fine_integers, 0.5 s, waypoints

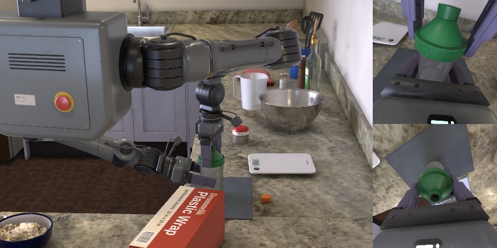R 441 -257 132, -1 0 -100, -99 11 1, 80. L 442 -259 68, 17 -96 -24, -99 -17 0, 72. Camera -1264 -661 861, 91 26 -33, 26 -96 -3
44145,-25684,13182,20950,-23331,-78,7955,44161,-25905,6837,15288,-12855,11932,7195

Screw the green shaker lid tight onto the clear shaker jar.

44149,-25678,13039,6522,-30690,-39,7000,44148,-25913,6804,15328,-12832,11935,6729
